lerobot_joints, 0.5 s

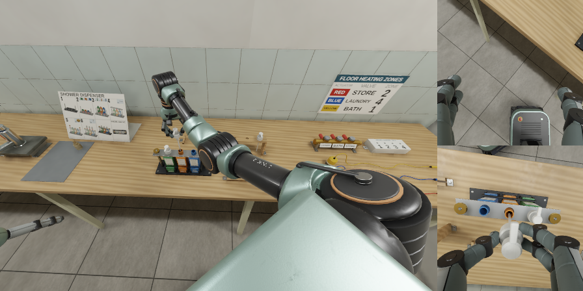R joints 59 -3 52 0 -110 -60, 672 -202 1092, 1 2 -100, 47 88 3, 22, tips 0 -20 145, 12 19 146, -12 18 146. L joints 17 29 126 35 -112 110, 501 302 1124, 42 -6 -91, -2 -100 5, 126, tips 0 75 145, 12 -74 147, -12 -74 147. Torso joints 833. Base. Head -35 47. Camera 120 -45 1594, 55 -39 -73, -58 -82 0
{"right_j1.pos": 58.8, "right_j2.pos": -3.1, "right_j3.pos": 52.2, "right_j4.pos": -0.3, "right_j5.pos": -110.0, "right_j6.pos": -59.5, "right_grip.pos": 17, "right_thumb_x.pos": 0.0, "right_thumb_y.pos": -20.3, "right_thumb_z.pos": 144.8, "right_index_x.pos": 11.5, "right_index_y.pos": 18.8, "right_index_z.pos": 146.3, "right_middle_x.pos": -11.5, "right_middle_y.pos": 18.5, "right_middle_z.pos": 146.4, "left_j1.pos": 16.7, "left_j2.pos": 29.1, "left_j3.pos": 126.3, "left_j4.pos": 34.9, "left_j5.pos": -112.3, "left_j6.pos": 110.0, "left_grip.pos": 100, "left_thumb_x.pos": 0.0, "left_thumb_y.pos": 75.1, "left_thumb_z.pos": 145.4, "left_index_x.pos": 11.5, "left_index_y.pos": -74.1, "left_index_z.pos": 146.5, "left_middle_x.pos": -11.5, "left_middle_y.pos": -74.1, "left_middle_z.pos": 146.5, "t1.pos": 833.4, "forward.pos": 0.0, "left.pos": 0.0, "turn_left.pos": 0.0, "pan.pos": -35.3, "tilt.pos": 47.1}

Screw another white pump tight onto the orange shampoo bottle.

{"right_j1.pos": 55.4, "right_j2.pos": -2.9, "right_j3.pos": 46.7, "right_j4.pos": -0.4, "right_j5.pos": -101.1, "right_j6.pos": -59.7, "right_grip.pos": 6, "right_thumb_x.pos": 0.0, "right_thumb_y.pos": -0.3, "right_thumb_z.pos": 136.4, "right_index_x.pos": 11.5, "right_index_y.pos": 3.0, "right_index_z.pos": 140.2, "right_middle_x.pos": -11.5, "right_middle_y.pos": 2.5, "right_middle_z.pos": 140.4, "left_j1.pos": 16.7, "left_j2.pos": 29.1, "left_j3.pos": 126.3, "left_j4.pos": 34.9, "left_j5.pos": -112.3, "left_j6.pos": 110.0, "left_grip.pos": 100, "left_thumb_x.pos": 0.0, "left_thumb_y.pos": 75.2, "left_thumb_z.pos": 145.4, "left_index_x.pos": 11.5, "left_index_y.pos": -74.1, "left_index_z.pos": 146.5, "left_middle_x.pos": -11.5, "left_middle_y.pos": -74.1, "left_middle_z.pos": 146.5, "t1.pos": 833.5, "forward.pos": -0.2, "left.pos": 0.2, "turn_left.pos": 0.0, "pan.pos": -35.3, "tilt.pos": 47.1}
